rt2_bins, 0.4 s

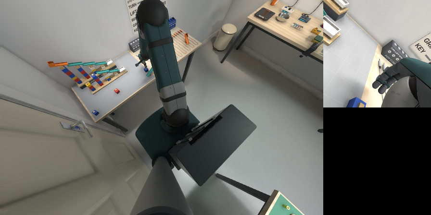R 602 -166 864, -2 -11 -99, 99 -17 0, 45, tips 15 17 124, 21 77 125, 4 77 125. Base. Camera -16 137 1583, 28 -23 -93, -62 -78 0

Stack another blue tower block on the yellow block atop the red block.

0 128 127 120 128 128 127 134 128 128 128 128 128 128 128 128 128 128 128 128
